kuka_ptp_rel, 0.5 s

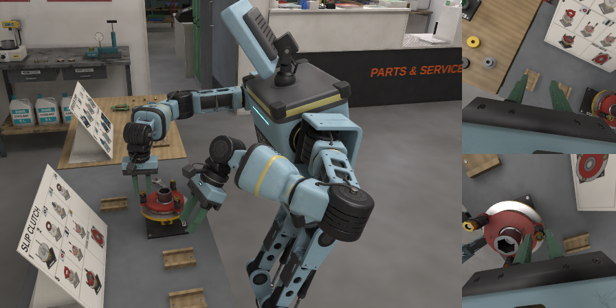R joints 101 6 -87 69 -95 91 -21, 531 -1 144, 0 -1 -100, 99 -11 0, 27. L joints 109 78 -82 133 -109 86 66, 427 360 254, 51 11 -86, 20 -98 0, 45. Torso joints 488. Base. Camera 536 1187 855, -23 -87 -44, -97 24 2

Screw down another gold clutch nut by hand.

R: PTP_REL {A1 0.69, A2 0.12, A3 -1.10, A4 0.10, A5 0.96, A6 -0.69, A7 -57.73}
